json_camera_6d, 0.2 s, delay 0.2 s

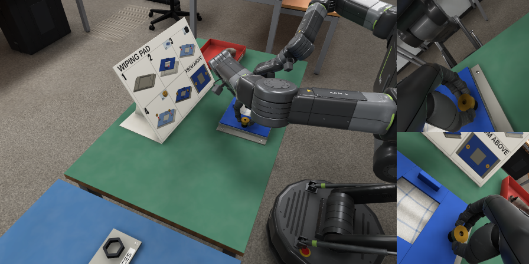R 252 -174 1120, 0 72 70, -92 -26 27, 21, tips 14 29 124, 24 65 125, 6 64 125, -10 43 56, -22 41 51. L 168 -43 990, 0 70 72, -93 -27 26, 21, tips 17 -28 124, 23 -65 125, 7 -63 125, -10 -43 56, -22 -41 51. Base. Camera 720, 0 -71 -71
{"right": {"position": [0.252, -0.174, 1.120], "rotation": [-0.381, 0.646, -0.662, -0.925, -0.265, 0.273], "gripper": 0.021, "thumb": [0.014, 0.029, 0.124], "index": [0.024, 0.065, 0.125], "middle": [0.006, 0.064, 0.125], "ring": [-0.010, 0.043, 0.056], "little": [-0.022, 0.041, 0.051]}, "left": {"position": [0.168, -0.043, 0.990], "rotation": [-0.378, 0.662, -0.648, -0.926, -0.271, 0.262], "gripper": 0.021, "thumb": [0.017, -0.028, 0.124], "index": [0.023, -0.065, 0.125], "middle": [0.007, -0.063, 0.125], "ring": [-0.010, -0.043, 0.056], "little": [-0.022, -0.041, 0.051]}, "base": [0.000, 0.000, 0.000]}

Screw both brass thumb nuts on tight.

{"right": {"position": [0.251, -0.174, 1.120], "rotation": [-0.931, 0.257, -0.260, -0.366, -0.662, 0.654], "gripper": 0.006, "thumb": [0.019, 0.046, 0.119], "index": [0.022, 0.057, 0.123], "middle": [0.006, 0.058, 0.122], "ring": [-0.011, 0.042, 0.056], "little": [-0.021, 0.041, 0.052]}, "left": {"position": [0.169, -0.042, 0.989], "rotation": [-0.931, 0.256, -0.262, -0.366, -0.662, 0.654], "gripper": 0.006, "thumb": [0.016, -0.045, 0.120], "index": [0.022, -0.057, 0.123], "middle": [0.007, -0.059, 0.123], "ring": [-0.010, -0.043, 0.056], "little": [-0.021, -0.041, 0.051]}, "base": [0.000, 0.000, 0.000]}
